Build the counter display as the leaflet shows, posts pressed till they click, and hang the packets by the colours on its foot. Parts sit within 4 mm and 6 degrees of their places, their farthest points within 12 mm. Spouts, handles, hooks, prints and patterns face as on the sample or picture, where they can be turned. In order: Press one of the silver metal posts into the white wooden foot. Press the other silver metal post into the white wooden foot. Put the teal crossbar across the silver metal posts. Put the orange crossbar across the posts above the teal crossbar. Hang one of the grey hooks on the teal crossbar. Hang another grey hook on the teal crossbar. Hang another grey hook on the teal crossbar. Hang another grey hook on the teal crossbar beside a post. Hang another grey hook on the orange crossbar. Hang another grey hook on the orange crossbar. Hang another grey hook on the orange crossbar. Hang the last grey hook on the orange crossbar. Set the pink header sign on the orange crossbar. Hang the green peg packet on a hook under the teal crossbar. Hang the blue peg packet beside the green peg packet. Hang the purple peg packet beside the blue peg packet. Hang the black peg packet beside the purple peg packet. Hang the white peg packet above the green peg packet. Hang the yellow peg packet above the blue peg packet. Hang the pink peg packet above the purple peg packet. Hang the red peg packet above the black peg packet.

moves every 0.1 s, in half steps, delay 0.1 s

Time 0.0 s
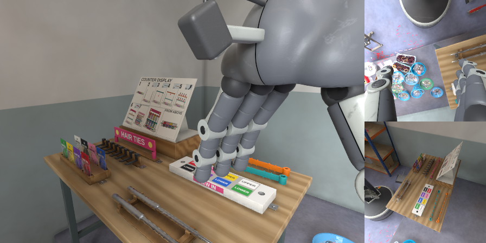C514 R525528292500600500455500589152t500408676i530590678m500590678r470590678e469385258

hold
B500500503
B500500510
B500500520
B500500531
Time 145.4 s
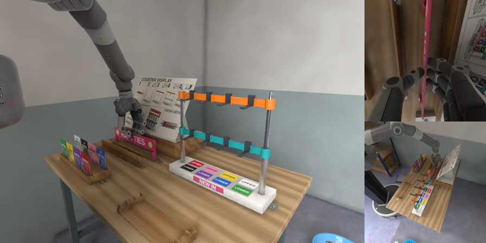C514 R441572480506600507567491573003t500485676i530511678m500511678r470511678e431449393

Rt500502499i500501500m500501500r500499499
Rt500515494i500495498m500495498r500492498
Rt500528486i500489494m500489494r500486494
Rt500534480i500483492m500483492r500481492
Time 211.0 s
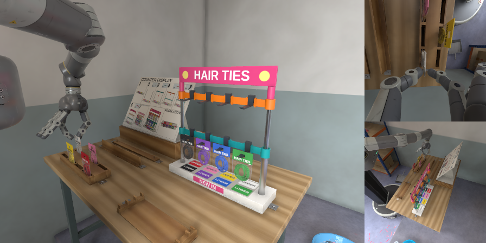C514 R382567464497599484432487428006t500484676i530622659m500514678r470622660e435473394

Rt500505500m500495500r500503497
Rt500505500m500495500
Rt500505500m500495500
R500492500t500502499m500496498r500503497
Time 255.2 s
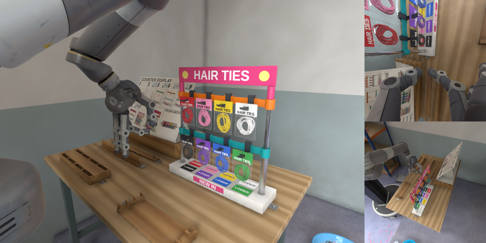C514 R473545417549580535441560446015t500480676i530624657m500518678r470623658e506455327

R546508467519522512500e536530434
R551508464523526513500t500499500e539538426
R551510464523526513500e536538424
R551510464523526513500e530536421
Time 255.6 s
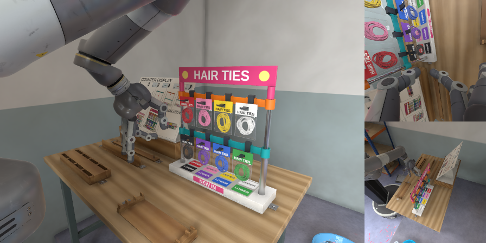C514 R483547409548579539428561466022t500476676i530624657m500521678r470623658e514462311

R551510464523526513500e524538420
R553508464523526513500e520542418
R551508464523526513500e516544417
R551510464523526513500e512546417
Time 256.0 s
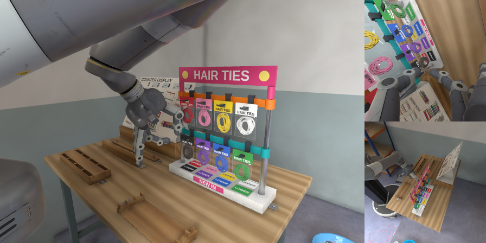C514 R494549402548577543418556492022t500476676i530624657m500521678r470623658e518471293

R551510464521526513500e508550418
R551510464521526513500
R551510464523526513500e492532420
R551510464523526513500e485518424
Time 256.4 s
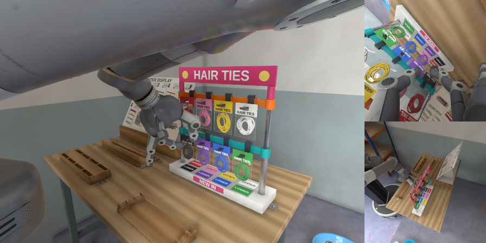C514 R506551394549574546413546518022t500476676i530624657m500521678r470623658e518481275

R551508464523524513500
R551508464523524513500
R551510464523526513500
R551510464523526513500
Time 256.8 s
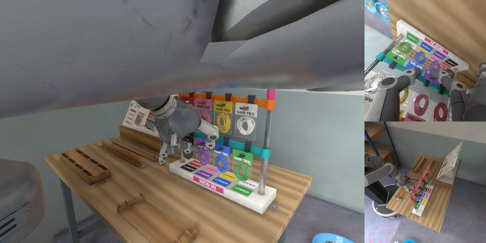C514 R517552386551571549415532542022t500476676i530624657m500521678r470623658e514490258

R549508466521526513500e475528441
R538508472517520510500e479512459
R526506483511514505500e487484478
R522504487509510505500e483426490
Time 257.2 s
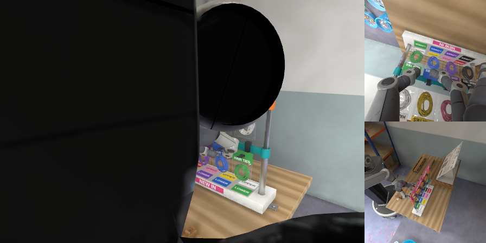C514 R526554379553568550421517559022t500476676i530624657m500521678r470623658e510493248

R520504484507510505500e481388506
R522502487507510505500e481400510
R531502494509510507500e487452504
R536504502509510507500e498492502
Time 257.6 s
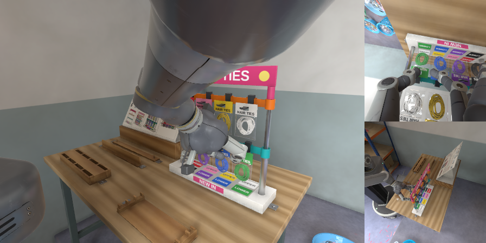C514 R532555376555567550426511566022t500476676i530624657m500521678r470623658e506475249

R529502512
R520500517
R512500514
R507500507
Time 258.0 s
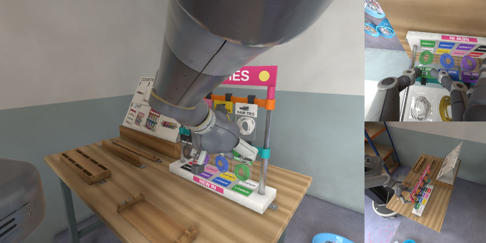C514 R538555379555567550428506569022t500476676i530624657m500521678r470623658e507475252

R503500504
R503498506
R503500506
R503500504
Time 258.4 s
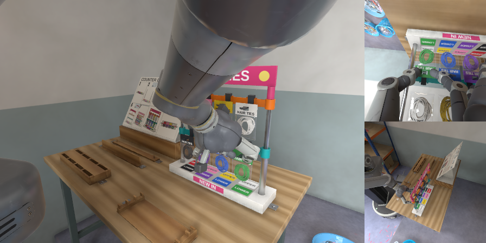C514 R539555380555567550428507569022t500476676i530624657m500521678r470623658e508475253

hold
hold
hold
hold
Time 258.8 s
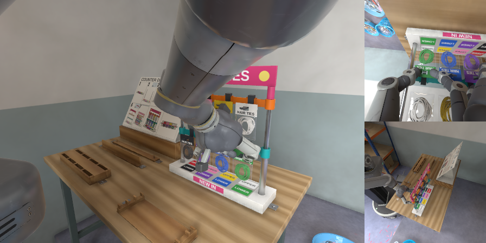C514 R539555381555567550428507569022t500476676i530624657m500521678r470623658e508475253

hold
hold
hold
hold
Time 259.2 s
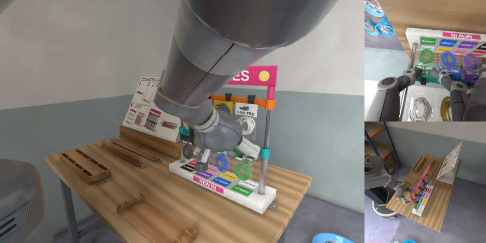C514 R539555381555567550428507569022t500476676i530624657m500521678r470623658e508475253

hold
R491500491
R482500480
R475498473e484486484
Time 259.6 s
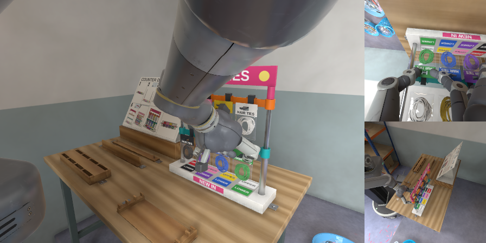C514 R538556379555567550428506569022t500476676i530624657m500521678r470623658e507475251

R473500471e474438499
R474502469495502505500e463390522
R472502464490502513500e451372536
R472504464488500517500e443374541
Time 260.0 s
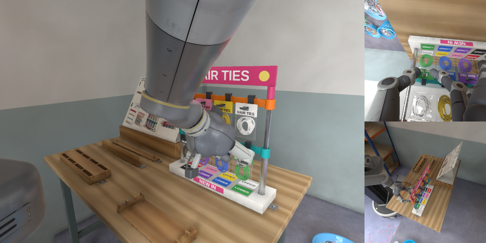C514 R532556372553569549428506570022t500476676i530624657m500521678r470623658e499456254

R473506460484500518500e436382549
R471506460481500522500e433392552
R474504467483500520500e440414549
R481502473488500515500e452436545
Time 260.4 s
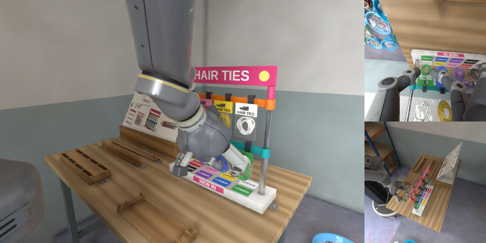C514 R525557364543581540428504569022t500476676i530624657m500521678r470623658e486433264

R490502485e470462531
R497500496498500504500e488484515
hold
hold
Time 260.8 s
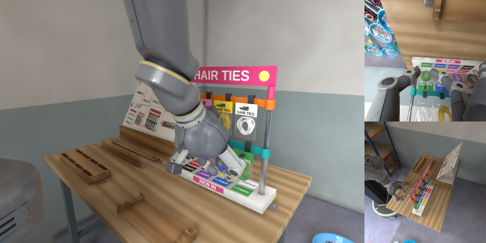C514 R523557361539585537428503569022t500476676i530624657m500521678r470623658e482428268

hold
hold
hold
hold
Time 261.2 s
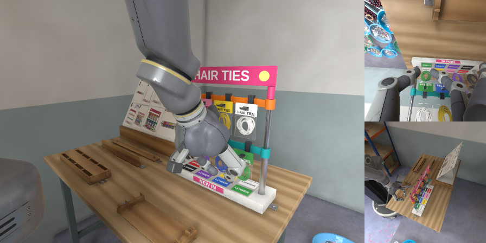C514 R523557361538585537428503569022t500476676i530624657m500521678r470623658e482428268

hold
hold
hold
hold
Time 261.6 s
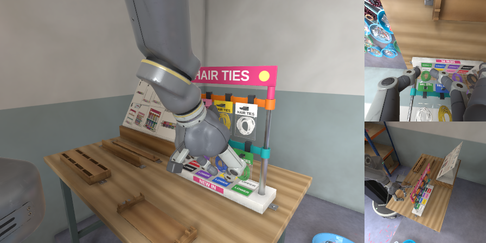C514 R523557361538585537428503569022t500476676i530624657m500521678r470623658e482428268

done
